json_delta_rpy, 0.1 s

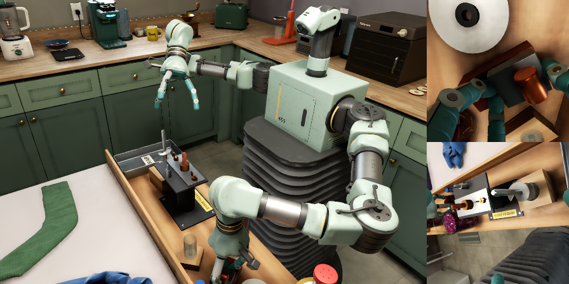R 448 -208 281, 41 49 -76, -62 -46 -63, 142, tips 0 -82 147, 71 41 147, -71 41 147. L 539 256 43, -1 1 -100, 87 50 0, 31, tips 0 56 146, 5 -5 146, -5 -5 145. Base. Camera 841 647 725, -46 -71 -54, -84 54 1

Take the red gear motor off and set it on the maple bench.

{"left": {"position": {"x": 0.2, "y": 0.1, "z": -0.6}, "grip": 0.24, "thumb": {"thumb_x": 0.0, "thumb_y": 4.7, "thumb_z": 1.6}, "index": {"index_x": 3.0, "index_y": -2.4, "index_z": 5.0}, "middle": {"middle_x": -2.6, "middle_y": -2.4, "middle_z": 4.5}}}
